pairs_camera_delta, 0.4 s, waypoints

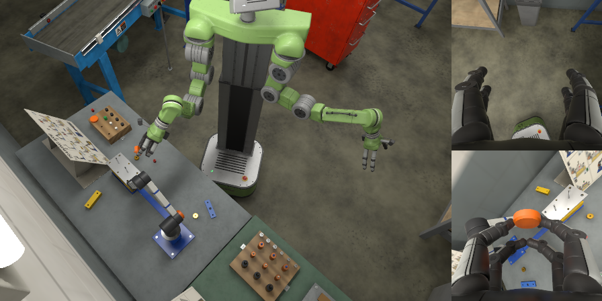R -358 5 1321, -57 73 37, -15 -54 83, 39, tips 18 -26 147, 18 29 147, -18 6 141, -18 -8 141. L 719 31 1457, 39 68 62, -61 69 -38, 126, tips 18 74 147, 18 -74 147, -18 -74 147, -18 74 147. Base. Camera 1505, 4 -51 -86

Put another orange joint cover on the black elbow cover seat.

R: position x=+70 y=+56 z=-31 rotation rx=+12.7 ry=-30.2 rz=-15.9 grip=-15 thumb thumb_x=+0 thumb_y=+16 thumb_z=-5 index index_x=+0 index_y=-24 index_z=-7 middle middle_x=+0 middle_y=-1 middle_z=+0 ring ring_x=+0 ring_y=+2 ring_z=-1 | L: position x=+0 y=+0 z=+0 rotation rx=+0.0 ry=+0.0 rz=+0.0 index index_x=+0 index_y=+0 index_z=+0 middle middle_x=+0 middle_y=+0 middle_z=+0 | base forward=+0 left=+0 turn_left=+0.0
